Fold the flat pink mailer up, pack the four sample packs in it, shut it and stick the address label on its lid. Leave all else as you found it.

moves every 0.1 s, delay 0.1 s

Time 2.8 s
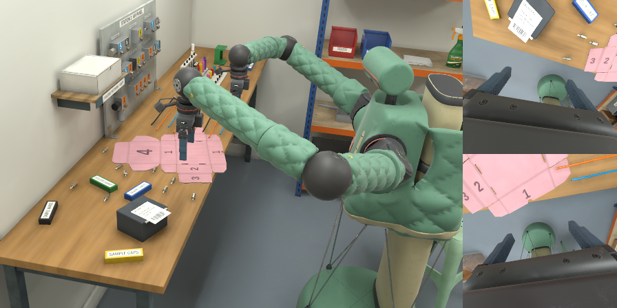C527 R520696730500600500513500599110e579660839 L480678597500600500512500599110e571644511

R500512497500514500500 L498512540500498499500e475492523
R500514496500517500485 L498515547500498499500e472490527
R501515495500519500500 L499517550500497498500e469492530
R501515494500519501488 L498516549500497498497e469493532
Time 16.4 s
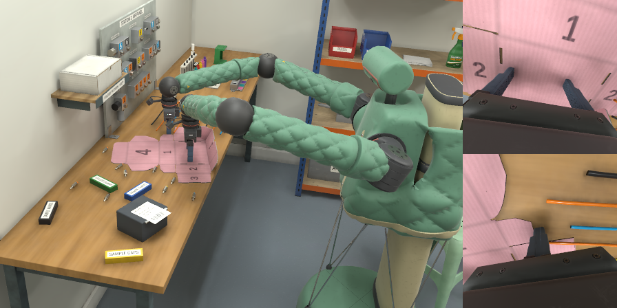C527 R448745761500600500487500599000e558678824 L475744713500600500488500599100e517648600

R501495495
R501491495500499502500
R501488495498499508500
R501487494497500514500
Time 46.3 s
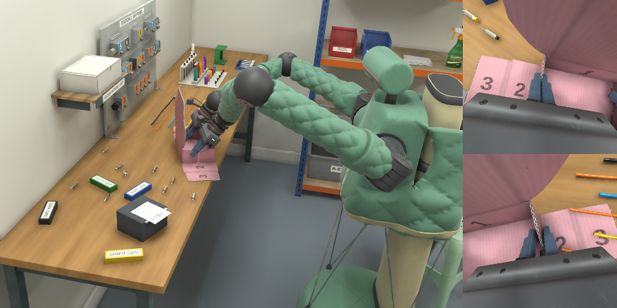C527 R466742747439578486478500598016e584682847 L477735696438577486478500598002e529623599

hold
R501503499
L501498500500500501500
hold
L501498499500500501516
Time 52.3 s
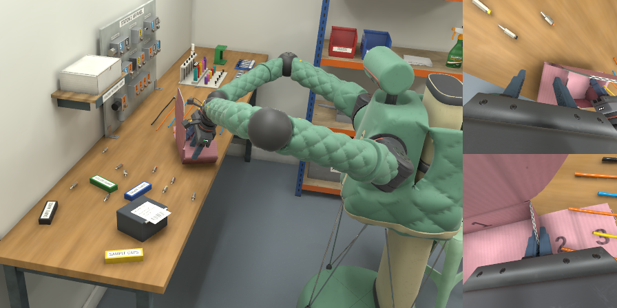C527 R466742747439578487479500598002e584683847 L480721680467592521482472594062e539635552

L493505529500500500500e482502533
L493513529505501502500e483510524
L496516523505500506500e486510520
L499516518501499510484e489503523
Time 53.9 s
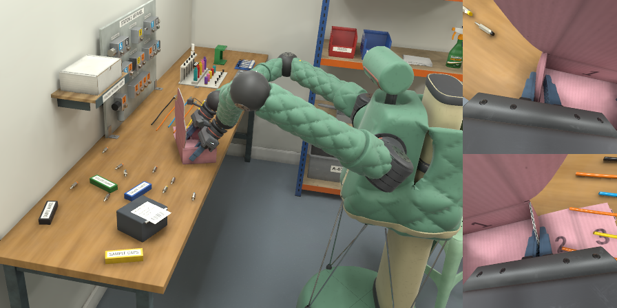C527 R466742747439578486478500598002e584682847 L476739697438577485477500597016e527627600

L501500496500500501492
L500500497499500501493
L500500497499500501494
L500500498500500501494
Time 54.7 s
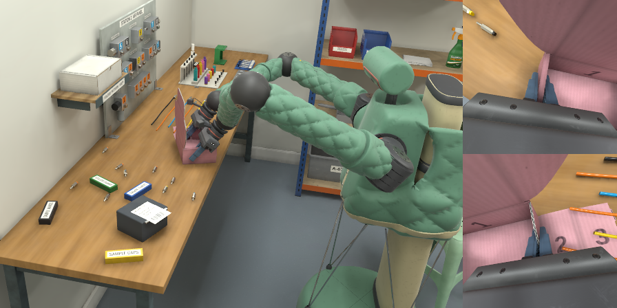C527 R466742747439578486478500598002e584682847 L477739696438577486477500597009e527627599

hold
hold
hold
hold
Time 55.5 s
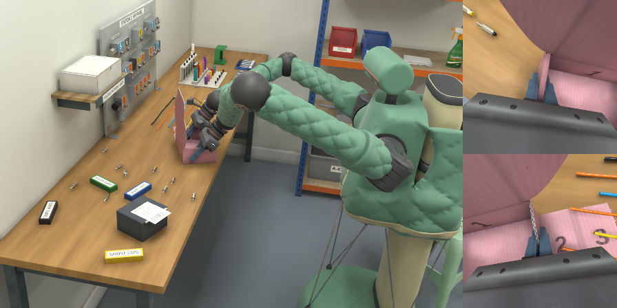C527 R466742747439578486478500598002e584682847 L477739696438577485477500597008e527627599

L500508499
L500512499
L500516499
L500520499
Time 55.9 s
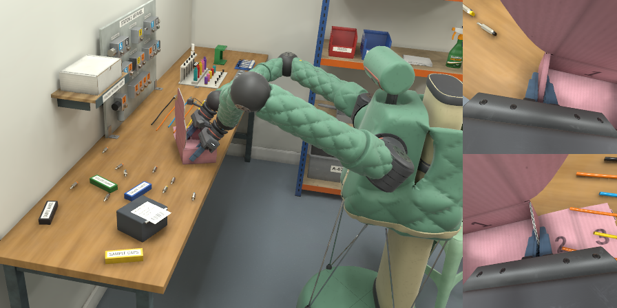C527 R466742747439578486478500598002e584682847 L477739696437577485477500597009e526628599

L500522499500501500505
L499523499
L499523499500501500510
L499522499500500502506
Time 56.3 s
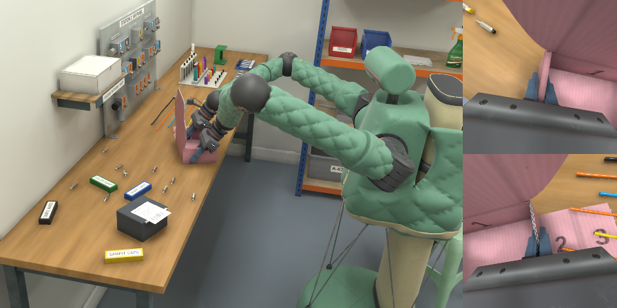C527 R466742747439578486478500598002e583683846 L477741696440578486477500597018e526629599

Le494509513
L497518497
L497516497497500507503
L496507496
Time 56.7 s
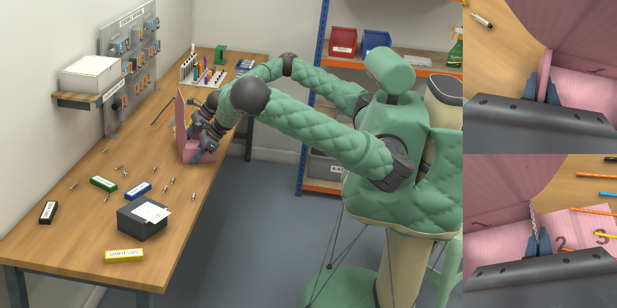C527 R466742747439578486478500598002e584683846 L478742696442581488478499598015e525630597

L496499496496499507500
L497495496e500495513
L497493497e501493511
R500504500 L498494498e500497508
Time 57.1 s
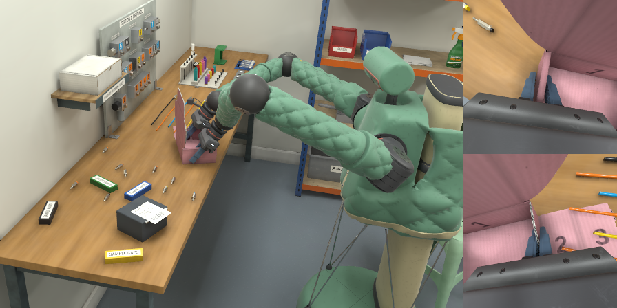C527 R466742747439578486478500598002e584683847 L477740696440579486478500598018e526629598

L500495498
hold
hold
hold
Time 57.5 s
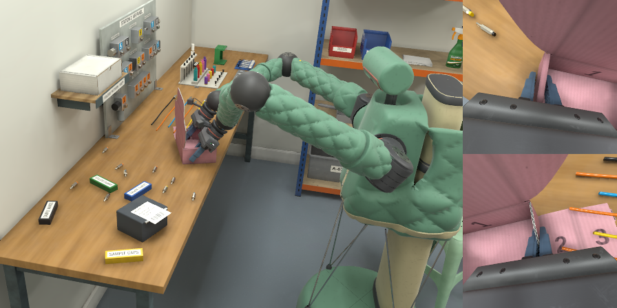C527 R466742747439578486478500598002e584683847 L477739696438577485477500597018e527627599

hold
hold
hold
L500499498
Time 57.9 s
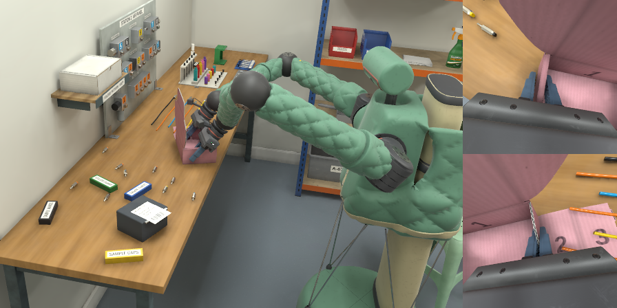C527 R466742747439578486478500598002e584683847 L477739696437577485477500597018e527627599

hold
L501500498
hold
hold
hold
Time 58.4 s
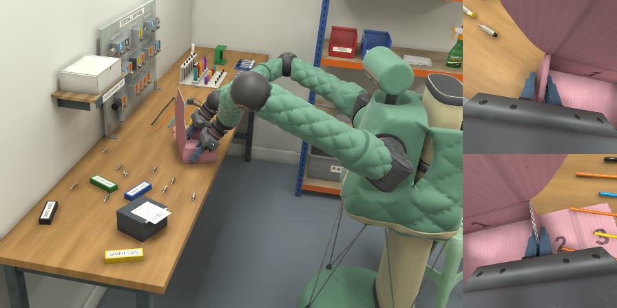C527 R466742747439578486478500598002e584683847 L477739695437577485477500597018e527627599

R500502500500501503504
R501501500 L502500500500500500493
R501500500
hold
R502499500 L502499499500500500496
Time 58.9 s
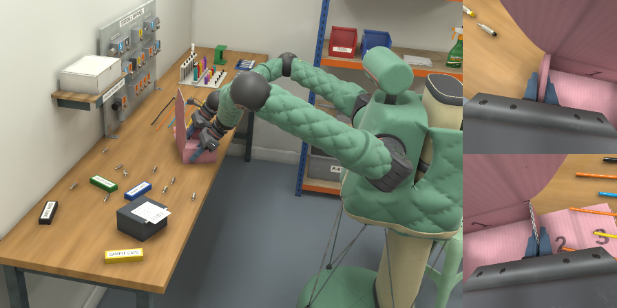C527 R466742747438578486478500598002e584683847 L477739696438577485477500597012e527627599

L502500499
L501503498500500501497
R500500499 L501507498
R500500499 L501512498
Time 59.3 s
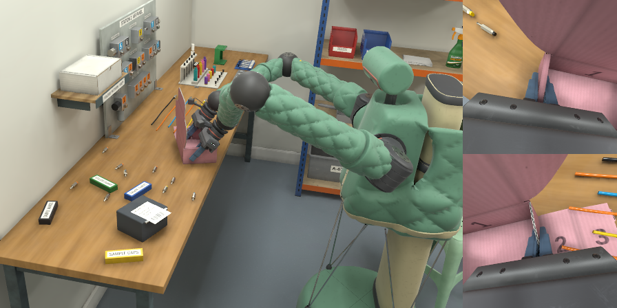C527 R466742747438577486479500598002e585683847 L477739696437577486478500597008e527627599

L501515498
L501518498
L501520498500500500504
L501520498
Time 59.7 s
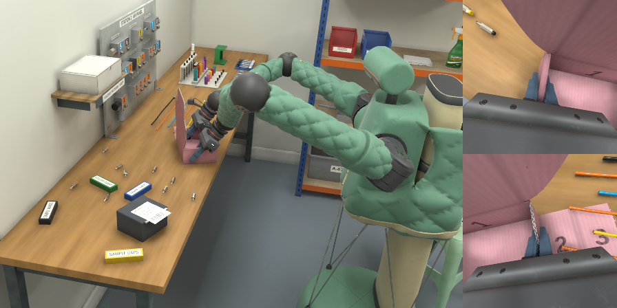C527 R466742747439578487478500598002e584683847 L477740696438577486478500597009e526628599

L501520498
hold
hold
hold
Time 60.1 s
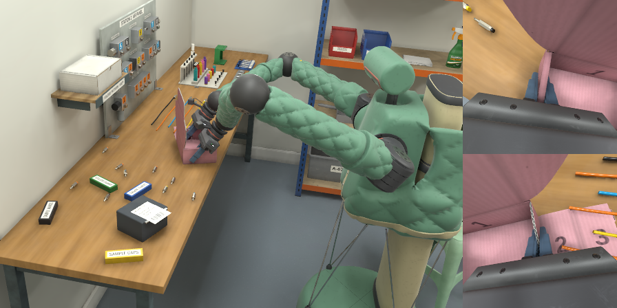C527 R466742747438578486478500598002e584683847 L477741696440578486478500597009e526629598

hold
hold
R500499499 L500510498e496504512
R501498499 L500504498498500503510
L500501498499500503507
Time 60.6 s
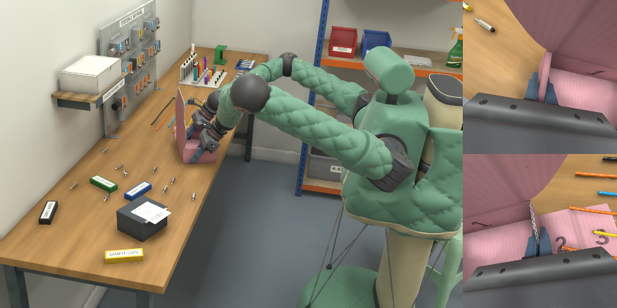C527 R466742747438578487479500598002e584683847 L477741696440579486478500597009e526629598

R501497500 L500499498
L500496498
L500495498499500503500
L500496498
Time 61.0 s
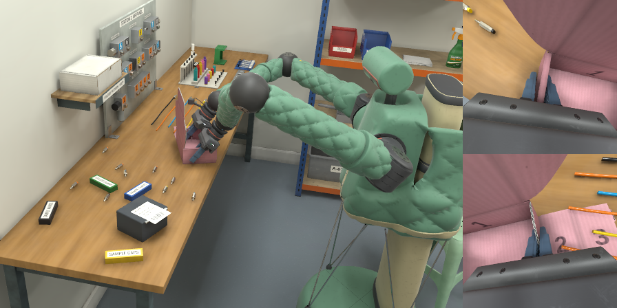C527 R466742747438577487479500598002e585683847 L477740696439578486478500597016e527628598

L501498499499500502494
L501499499500500501500
R501499499500500500500 L501500499500500500497
hold
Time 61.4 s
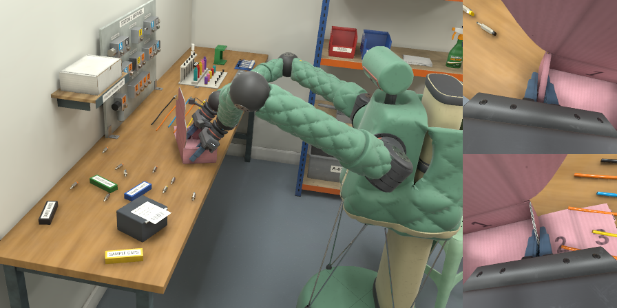C527 R467742747437577486479500598002e585683847 L477739696438577486478500597009e527627599

L501501498
L501504498
L501508498500500501497
L501512498500500501504
L501515498
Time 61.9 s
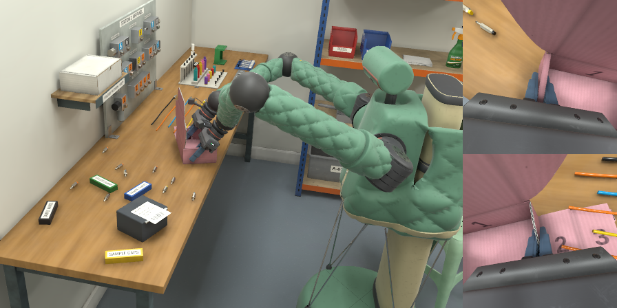C527 R467742747438578487479500598002e585682847 L477740696438577486478500598009e526628598

L501518498e492512513
L501519498499499501510
L500520498499499502505
L499519497
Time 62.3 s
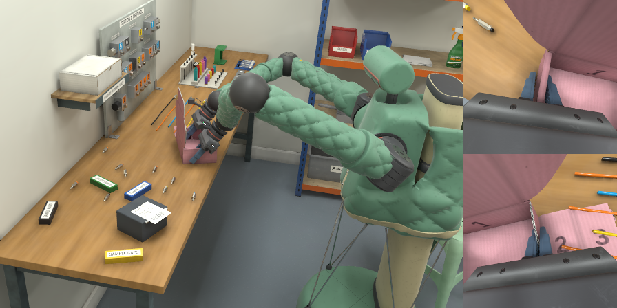C527 R467742747438578487479500598002e584682847 L477741696440579487478500597019e526629598

L499518497
L498516497
L498508497
L498499496
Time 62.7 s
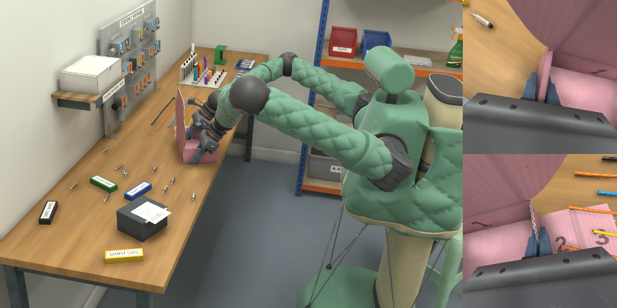C527 R467742747438578487479500598002e584683847 L478742696442581488478499597015e525630597

L498494497497500507503
L498493498e501496511
L500493498
L501494499
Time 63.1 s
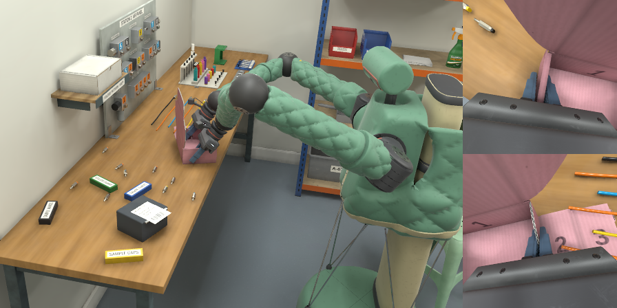C527 R466742747438577487479500598002e585683847 L477740696439578486478500597018e527628598

L501496499
hold
hold
hold
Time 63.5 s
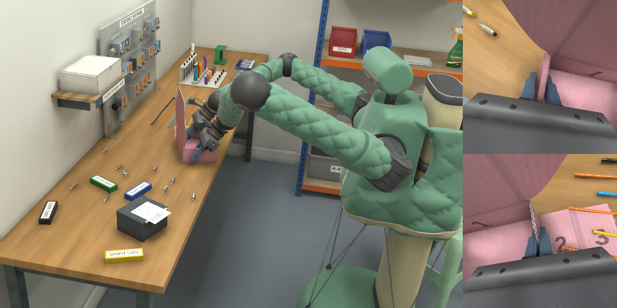C527 R467742747437577486479500598002e585683847 L477739696438577485478500597018e527627599

hold
R501499499500500501490 L501499499500500500482
hold
hold
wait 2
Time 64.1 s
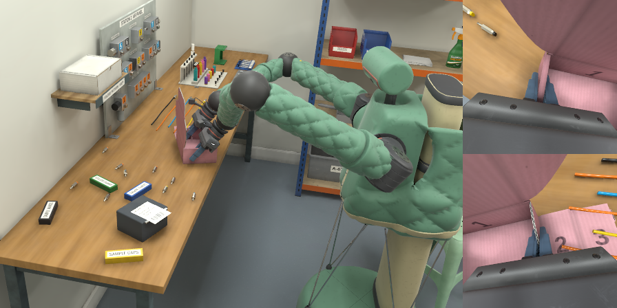C527 R467742747437577486479500598002e585683847 L477739696438577485478500597009e527627599

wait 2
R501499498 L500499497500500501500
R501499496500501501500 L499499495500501501500
R501499494500502500500 L497499492500502500500
R502499492500503500500 L496499489500503500500
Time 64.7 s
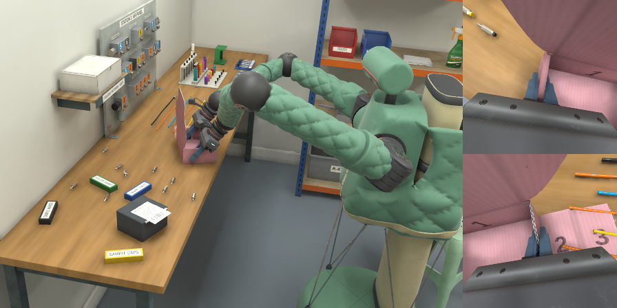C527 R467742746437577487479500598002e585683847 L477739695437577486479500598009e527627598

R503499490500504501500 L496499488500503500500e496510487
R503499488500505501500 L495499486499504500500e494519478
R503499486500505501500 L494499484499505500500e494522474
R503499485500506501500 L493499483500505500500
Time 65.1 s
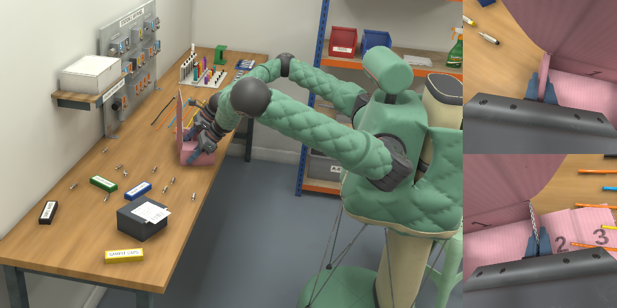C527 R467742742437577491485500599002e581683845 L474739690436577490485500599009e527630589

R504499484500506501500 L492499482500506500500
R505499483500506501500 L492499482500506500500e501513477
R504499482500507501500e482500485 L492499481500506500500e499523472
R504499482500506501500 L492499481500506500500e500524471
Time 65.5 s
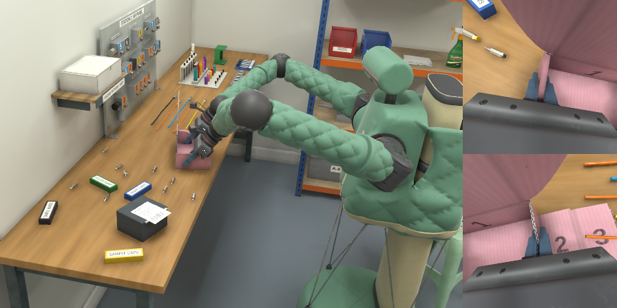C527 R469742736436577497495500600002e575682840 L470739683436577496494500600009e528634577

R504499482500506501500 L492499481500506500500
R504499483500506501500 L492499482500506500500
R504499484500506501500 L492499484500505500500
R504499485500506501500 L493499485500505500500
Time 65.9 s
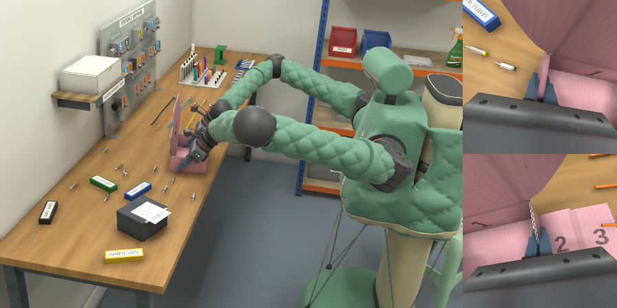C527 R470742728436577503505500600002e568681834 L467739676436577503504500600009e530640565

R504499486500505501500 L494499486500504500500e501514485
R503499488500504501500 L495499488500504500500e500517485
R502499491500503501500 L496499491500503500500e499517488
R502499494500502501500 L498499493e498515492
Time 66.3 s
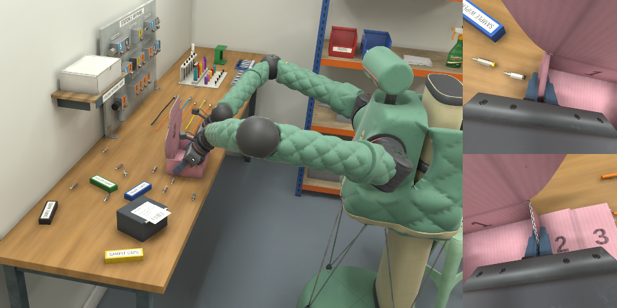C527 R471742722437577508513500599002e563681829 L464739670436577508512500599009e532644556

R502499496 L499499496500501500500
R501498498501501502516 L499498498500501501511
hold
R501499500500500501500
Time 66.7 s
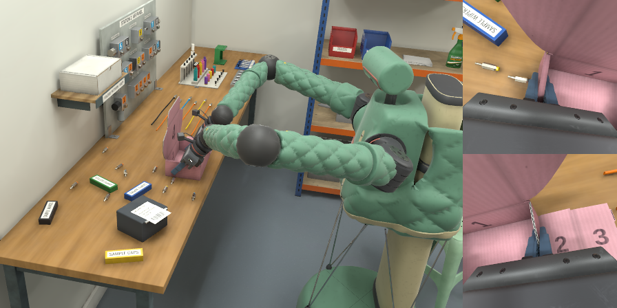C527 R471742720437577510515500599002e561681827 L463739668436577509514500599009e533647552

hold
R504491501500500499500 L502490500499500498503
R508476501499500497500 L503473500499500496500
R512463502497499495500 L505459502500501494500e508481502
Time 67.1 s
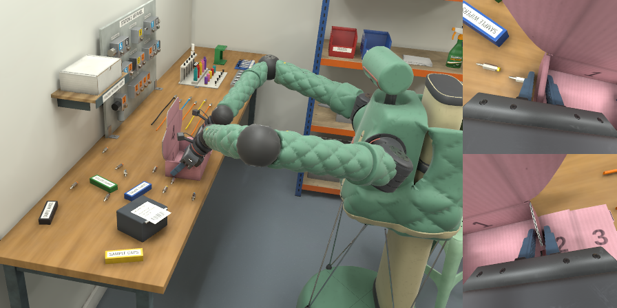C527 R472741720438578510515500599018e561680827 L462738668437577509514500599023e533646552

R515458505497499493500 L507453503500501492500e509479503
R512468516496499491493 L507463509502502490492e503488505
R505487533496499487500 L506483518505503487500
R500504545496499484490 L506500524507503486485
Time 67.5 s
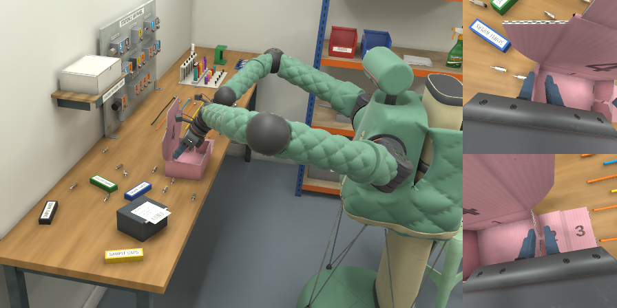C527 R477725723446584505514503599018e567673832 L465721670447584511516498599023e538637551

R498511549496499483500 L506508527509503486500
R499513544497500483500e513508513 L506516527509503486500e482524513
R500514535499500484500e503505504 L504528525508503486500e479530516
R500516529501500483493 L502535523508503487494e477536517
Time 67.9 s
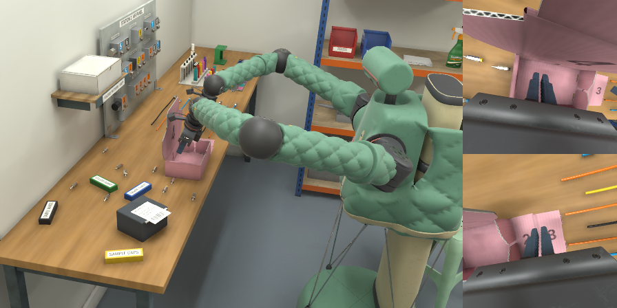C527 R477730743468595499514506599007e576676840 L467724681467592523518483597006e533643555

R500519528502500482500 L501537521508502489500e479538515
R500517524502500485500 L501529516505502493500e483531514
R500513519501500488500 L501521508502501496500e488523510
R501507512501500492500 L501513503e492514508
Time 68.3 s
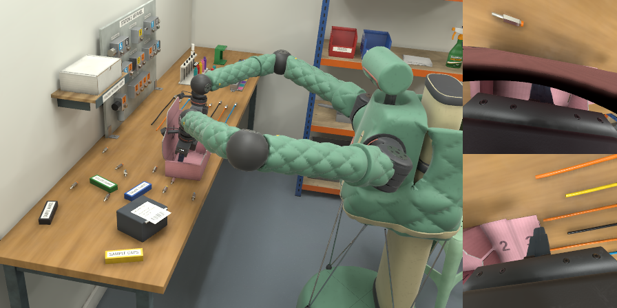C527 R477738756492600500515502599000e576678840 L468740691483593532518471594000e526656560

L501510501e494511506
L501508501e494510507
L500508501e495510505
Le495510505
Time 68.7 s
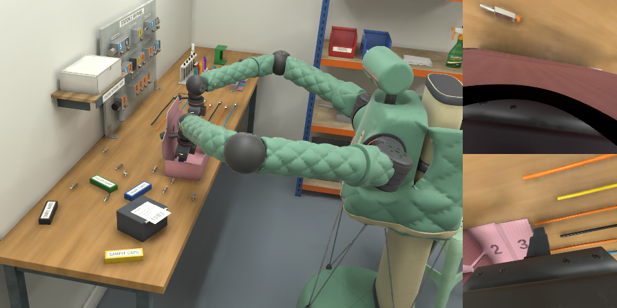C527 R477740759500600500515500599000e575679840 L467743692484593533518470594000e524658561

hold
hold
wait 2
L500508501
hold
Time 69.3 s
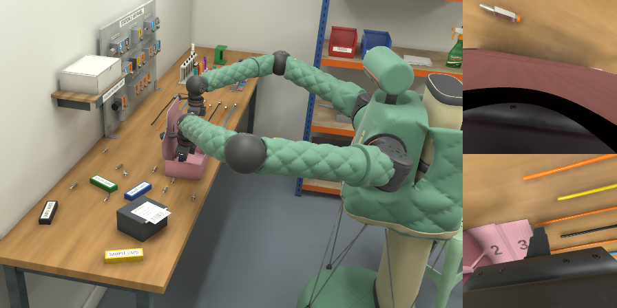C527 R477740759500600500515500599000e574679839 L467743692485593533517470594000e524659562

R500498500
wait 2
R501499500
hold
R500500499
R500504497
R500509496500499500500
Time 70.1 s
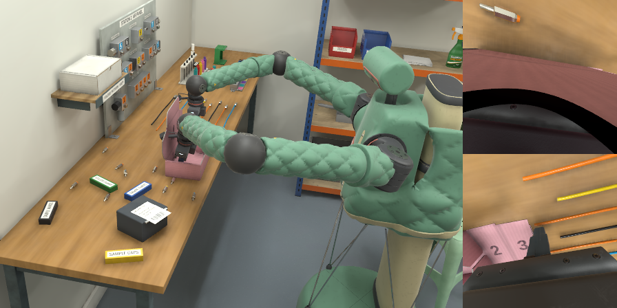C527 R477740759500600500515500599000e574679839 L467743692485593533517470594000e524659562

R500510496
R500507497
R500503496
R500500493499500500500 L500508501501500501500
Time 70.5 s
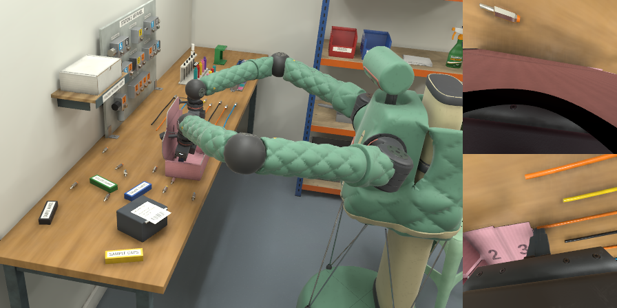C527 R476744758500600500514500599000e573681839 L467743692485593533518470594000e524659562

R500496494493500501500
R501492495486500502500
R501489495481500502500
R501488495481500502500
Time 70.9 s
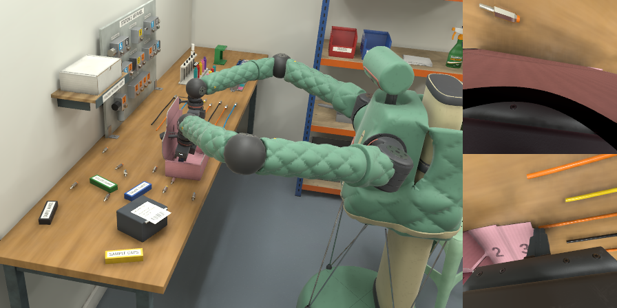C527 R476743757498599490514510598000e576683841 L467743692485593533518470594000e524659561

R500489494481500503500
R500490493481500503500
R500492491480500502500e511518509
R500494489482500503500e510516507
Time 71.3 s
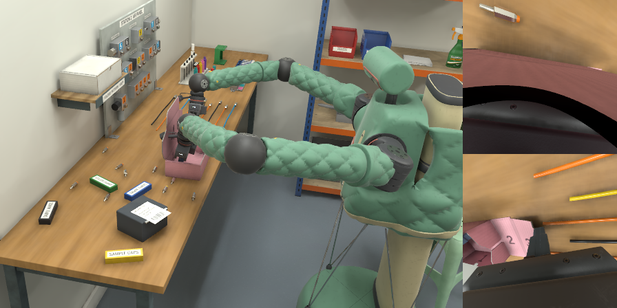C527 R476739756494593463514537592000e584690847 L467743692485593533518470594000e524659561

R499493485488501506500
R499491481496502508500
R498487474504502510500
R498484470510503512517
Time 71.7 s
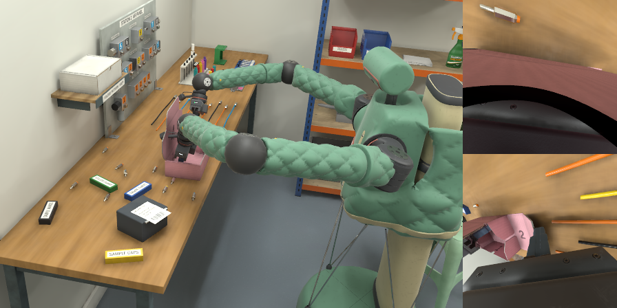C527 R475735752486585448511553584000e588693850 L467743692484593533518470594000e524659561

R497476476514504512500
R498472481514504510536
R498474480512503505500
R498478478511502501526e474476478
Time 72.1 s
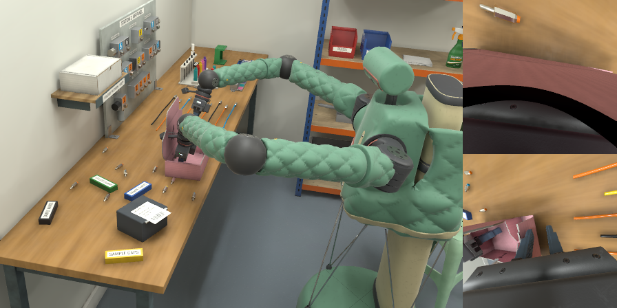C527 R474727742470589466509538592036e583685846 L467743692485593534518469593000e524659561

R497486474510501499500
R497494470507500499500
R497505469500500500500
R497513469495499502500 L501508501
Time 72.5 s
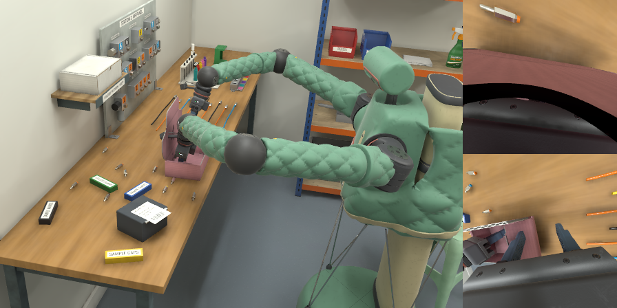C527 R472721731469593479510525596062e572676837 L467743692484593534518469593000e524659561

R499517476495500506500
R501516482498501509484
R502513485504502511500
R501510487509502512483
